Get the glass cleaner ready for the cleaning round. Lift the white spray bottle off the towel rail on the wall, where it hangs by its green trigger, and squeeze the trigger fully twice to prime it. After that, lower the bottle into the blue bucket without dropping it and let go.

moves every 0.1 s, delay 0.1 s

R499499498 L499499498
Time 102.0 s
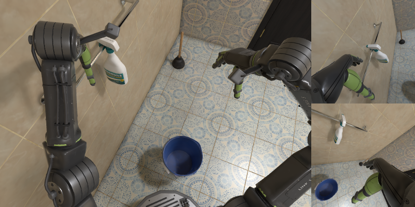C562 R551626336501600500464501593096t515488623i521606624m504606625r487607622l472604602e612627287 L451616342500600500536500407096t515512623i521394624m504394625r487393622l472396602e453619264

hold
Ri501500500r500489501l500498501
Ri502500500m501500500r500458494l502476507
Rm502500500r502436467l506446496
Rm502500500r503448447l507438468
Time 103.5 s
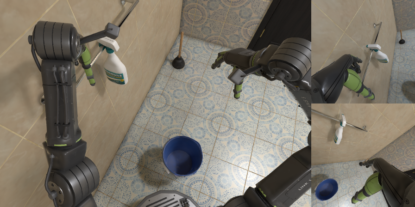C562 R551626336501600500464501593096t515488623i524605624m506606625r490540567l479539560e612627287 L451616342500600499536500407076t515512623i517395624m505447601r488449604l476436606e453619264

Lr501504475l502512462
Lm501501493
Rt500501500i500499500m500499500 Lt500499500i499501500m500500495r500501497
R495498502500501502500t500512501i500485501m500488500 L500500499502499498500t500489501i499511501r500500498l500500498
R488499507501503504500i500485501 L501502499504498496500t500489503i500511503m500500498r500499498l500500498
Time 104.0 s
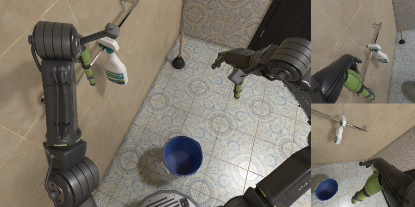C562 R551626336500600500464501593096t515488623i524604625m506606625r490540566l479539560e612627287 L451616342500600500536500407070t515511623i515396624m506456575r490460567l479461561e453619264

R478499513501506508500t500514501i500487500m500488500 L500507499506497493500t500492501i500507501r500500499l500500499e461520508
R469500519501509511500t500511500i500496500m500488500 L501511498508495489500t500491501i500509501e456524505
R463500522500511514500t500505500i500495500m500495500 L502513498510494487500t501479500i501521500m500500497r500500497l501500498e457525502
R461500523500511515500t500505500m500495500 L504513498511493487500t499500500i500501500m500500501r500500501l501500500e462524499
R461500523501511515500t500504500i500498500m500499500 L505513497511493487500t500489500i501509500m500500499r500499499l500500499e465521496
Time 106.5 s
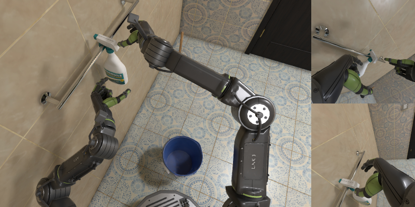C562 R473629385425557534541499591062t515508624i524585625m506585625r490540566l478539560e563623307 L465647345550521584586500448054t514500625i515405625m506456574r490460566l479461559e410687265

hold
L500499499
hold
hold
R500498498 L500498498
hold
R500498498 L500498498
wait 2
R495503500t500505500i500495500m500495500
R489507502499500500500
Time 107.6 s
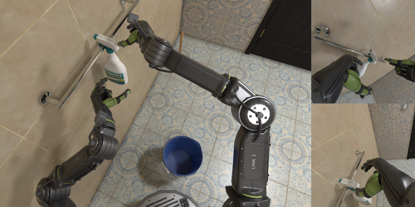C562 R473629384425557534541499591062t515508624i524585625m506585625r490540566l478539560e563623307 L465647345550520584586500449054t514500625i515405625m506456574r490460566l479461559e411687265

R483512504t500503500i500499500m500499500 L500499499
R480515505t501513499i500494500m500494499r500500498l501500498
R480515507t500504500i500497500m500497500r500500499l501500500
R481514507t500511499i500493500m500493499r500500498l500500498
R482513507t499494500i500502500m500502500r500500501l500500501
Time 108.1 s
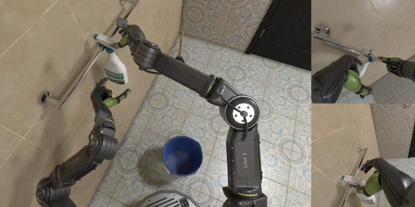C562 R464636387425558533541501591044t516519624i524578625m506578625r490540565l479539559e555626309 L465647345550520584586500449054t514500625i515405625m506456574r490460566l479461559e411687265

R483512507t500499500i500499500m501500500
R486509505t500496501m500500501
R490507503
R495504502m500499500
hold
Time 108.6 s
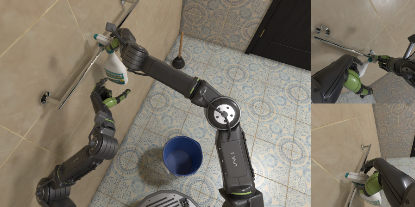C562 R456642391425558534541500591045t515517625i524577625m506577626r490540566l479539559e545630311 L465647345550520584586500449054t514500625i515405625m506456574r490460566l479461559e411687265

hold
Rt500506500i500495500m500495500
hold
Rt500506499i500495500m500495500
Rt500506499i500495500m500495500
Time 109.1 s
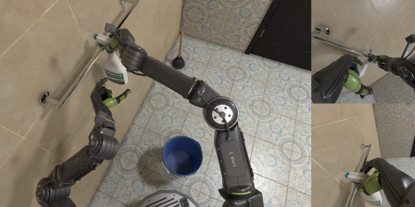C562 R455643391425557534541500591036t515521625i524572625m506572625r490540566l479539559e544631311 L465647345550520584586500449054t514500625i515405625m506456574r490460566l479461559e411687265

Rt500505500i500495500m500495500
Ri500495500m500495500
Rt500503500i500495500m500495500
Rt500505500i500495500m500495500
Rt500505500i500494500m500495500
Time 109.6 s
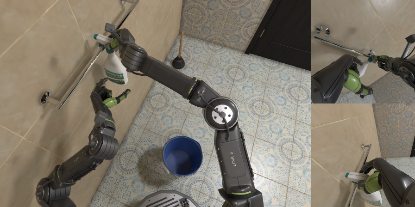C562 R455643391425557534541500591023t515527625i524565626m506565625r490540566l479539559e544631311 L465647345550520584586500449054t514500625i515405625m506456574r490460566l479461559e411687265

Rt500501500i500499500m500499500
Rt501513496i499493498m500494497r500500499l500500499
R500499498t502526490i498488495m499488494r500500497l500500497
Rt504535485i497483493m499483492l501500497
Rt504533485r500500497
Rt504533485i498482493m499482492r500500497l501501498
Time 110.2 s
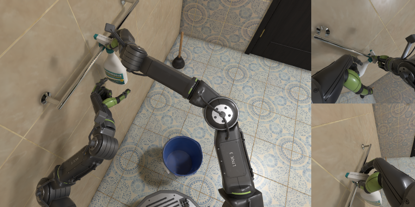C562 R455643391425557534541500591018t515531624i523563625m506564625r490540563l479539557e545631311 L465647345550520584586500449054t514500625i515405625m506456574r490460566l479461559e411687265

Rl501501498
Rr500500497l500500498
Rr500500497l500500498
hold
Rr500501498l500501498
hold
R502498499
Rr499501498l500501499
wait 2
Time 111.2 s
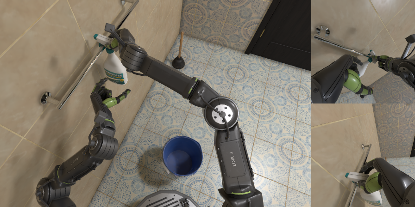C562 R455643391425558534541500591018t515530624i524563625m506563625r490541557l478541552e545631311 L465647345550520584586500449054t514500625i515405625m506456574r490460566l479461559e411687265

R502493498r500502499l500501499
R502487498
R503481498
R504475497
R505473496
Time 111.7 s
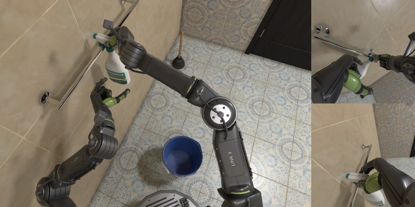C562 R455639391426558533541501591018t514530624i524563625m505563625r490543556l478542551e543630310 L464647345550520584586500449054t514500625i515405625m506456574r490460566l479461559e411687265

R504475496501501500500
R505478496
R507480495
R516486492
R524491487
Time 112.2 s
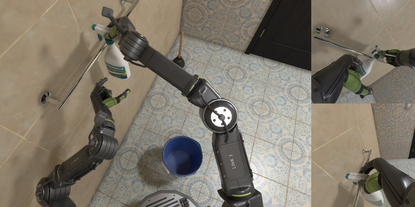C562 R458629390426558534542500591018t514530624i524563625m505563625r490543556l478542551e542627308 L465647345550520584586500449054t514500625i515405625m506456574r490460566l479461559e411687265

R529495484
R530498482500501501500
R527502480500502501500
R525505478500503500500e531491493
R523507478500504500500t507534485i497482493e527491492
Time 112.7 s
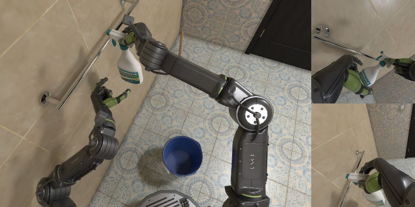C562 R472629382427557537545500590018t514530624i524563625m505563625r490543556l478542551e561622307 L465647345550520584586500449054t514500625i515405625m506456574r490460566l479461559e411687265

R522507478500504500500
R519506481500504500500
R516504484500503500500
R511502487500502500500
R508501491
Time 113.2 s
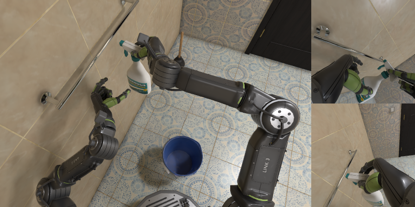C562 R483634373429557542551500586018t515530624i524563625m505563625r490543556l478542551e574619303 L465647345550520584586500449054t514500625i515405625m506456574r490460566l479461559e411687265

R504499494500501500500
R501497497
hold
hold
hold
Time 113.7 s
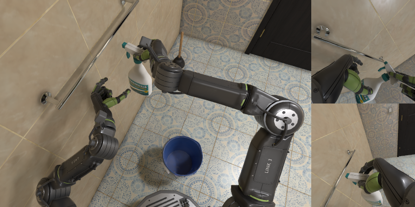C562 R484635371430557543552500586018t514530624i524563625m505563625r490543556l478542551e576619302 L465647345550520584586500449054t514500625i515405625m506456574r490460566l479461559e411687265

hold
hold
R500497497
R500497497500500500500
hold
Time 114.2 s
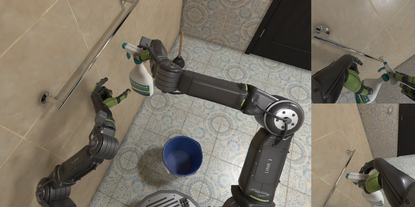C562 R484635371430557542552500586018t514530624i524563625m505563625r490543556l478542551e576619302 L465647345550520584586500449054t514500625i515405625m506456574r490460566l479461559e411687265

R500496498
hold
L502498502501500499500
L505498508503500498500
L510498517506500497500e511504507
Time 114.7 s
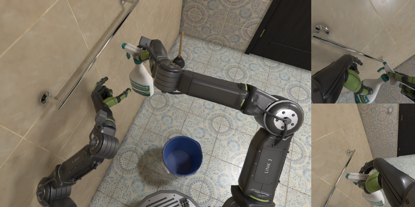C562 R484634371430557542552500586018t514530624i524563625m505563625r490543556l478542551e576619302 L466647346551519584586500449054t514500625i515405625m506456574r490460566l479461559e411687266

L515497527508500495500e516506510
L518496532509501494500e522506513
L519496533509500495500e525506514
L517497530507500497500e524503513
Rt508534485i496481493 L516498526504500498500e522499512
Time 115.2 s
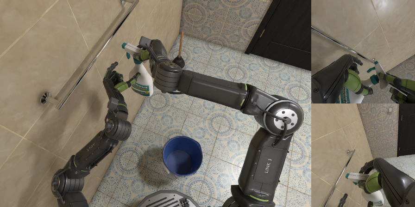C562 R484635371430558542552500586018t514530624i524563625m505563625r490543556l478542551e576619302 L474645363552503586586500448054t514500625i515405625m506456574r490460566l479461559e420689271

L513498520t500499500i500504501e518496510
R500497498 L510498515t501488501i501514501m500500498r500499498l500500499
L506498509t500497500i500505500m499500500r500499500l501500500
Lt501485500i501514500m500500498r500500498l500500498
L500498499t500501500i500500499m500500501r500500501l500500501
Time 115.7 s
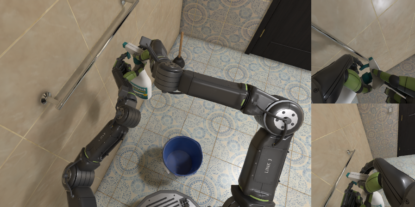C562 R484635371430557542552500586018t516530624i522563625m505562625r490543556l478542551e576619302 L480645372552501586586500448044t515494625i515414626m506456573r490459565l479461559e429688276

Lt500501499i500497499
Lt500504499i500496499
Rt505534485i499481493 Lt500501499i500499500
Li500504501
Lt500492500i500512500m500500498r500500499l501500498
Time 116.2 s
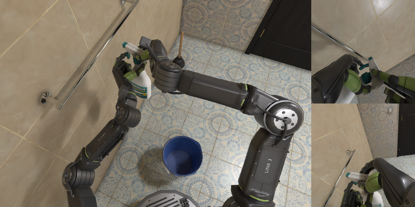C562 R484635371430557542552500586018t516530624i522563625m505562625r490543556l478542551e576619302 L480645372552500586586500448044t515494624i515413625m506456574r490459566l478461560e430688276

Lt500497500i500504500m500500501r500501500l501500500
Lt500490500i501510500m500500498r500500498l500500498
Lt500495500i501505500m500500497r500500497l500500497
Lt500494500i501507500
Lt501486499i501516499m500500497r500500497
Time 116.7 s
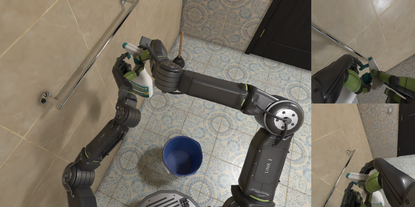C562 R484635371430557542552500586018t515530624i523563625m505562625r490543556l478542551e576619302 L480645372552500586586500448039t515490625i515416626m506456571r490460563l479461557e430688276

Lt501476497i502525496m500500497r500500497l501499498
L500498497i502525496m500500497l501499498
L500498497t502472494i503526494m500500497r500500497l501499498
L501498497t502481497i502517497m500500497l500500498
L502499497t502486498i501512498m500500497r500499497l500500498
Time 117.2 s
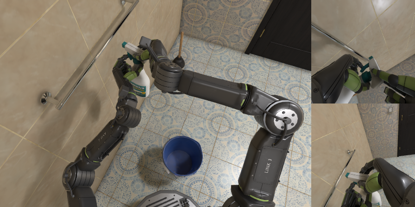C562 R484635371430557542552500586018t515530624i523563625m505562625r490543556l478542551e576619302 L480645372552501586586500448028t515483624i515424625m506456567r490460559l479460554e430688276

L502498496t501488498i501511498m500500497
L502498496t501485497i502515497m500499498l500499499
L502497497t501474493i504528493r499499499
L502498497t501470492i504533491l500499499
Lt502466490i505537488r499499499l500499499
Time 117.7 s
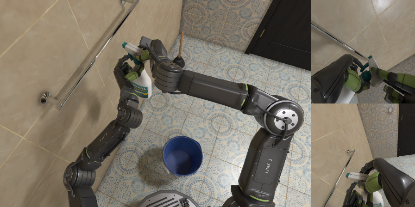C562 R484634371430557542552500586018t515530624i523563625m505562625r490543556l478542551e576619302 L481645371552501586586500448028t516481624i515422625m506455563r490458557l479459552e430688277

Lt502467490r500499499
Lm500500499
Rt504534485m500484492
Lt500475494i502528493
L501496497t500491499i500510499m500500501
